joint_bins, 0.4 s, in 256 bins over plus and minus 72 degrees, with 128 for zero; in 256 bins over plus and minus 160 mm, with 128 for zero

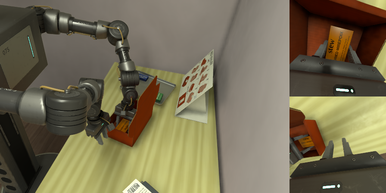R joints 95 11 -114 112 -66 -13 28, 465 -80 132, 16 4 -99, -31 -95 -9, 28. L joints 86 14 -127 83 -40 10 -127, 522 105 19, -8 -24 -97, -95 30 1, 59. Torso joints 782. Base. Camera 661 -691 917, -4 77 -64, 99 12 8

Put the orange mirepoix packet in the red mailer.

128 128 128 128 128 128 128 65 128 128 128 128 128 128 128 165 128 128 128 128
